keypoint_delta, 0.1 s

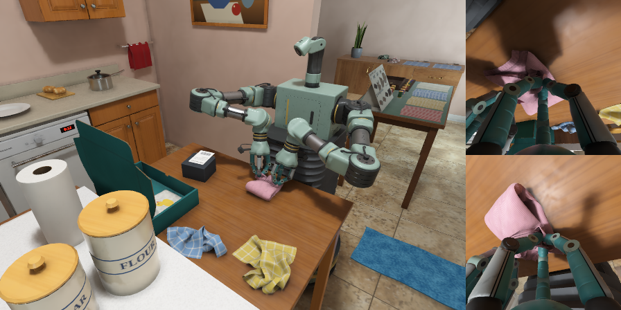R 106 663 992, -1 96 -27, 13 27 95, 2, tips 0 -9 146, 4 5 147, -10 5 145. L 181 664 933, -26 96 -8, 77 15 -62, 1, tips 0 6 147, 8 -5 147, -8 -6 147. Base. Camera 710, -1 50 87, 100 1 0

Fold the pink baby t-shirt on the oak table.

R500500500495491468504510532t500528480i468479467m530483474 L500501500532506475469493526t500471478i465520468m535521467 B500500500
